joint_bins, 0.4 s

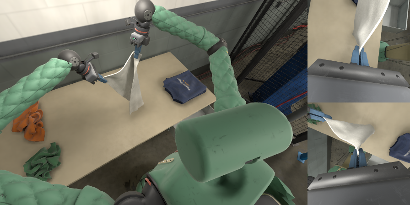R joints 95 42 -65 113 109 -102 45, 655 -109 1351, -3 21 -98, 51 -83 -20, 3. L joints 99 49 -89 114 116 -66 -34, 691 80 1228, -5 -55 -83, -100 10 0, 3. Torso joints 751. Base. Camera 113 201 1828, 43 -38 -82, -56 -83 9

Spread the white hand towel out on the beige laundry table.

143 130 110 124 123 128 68 2 145 121 124 126 117 111 144 0 127 128 128 128
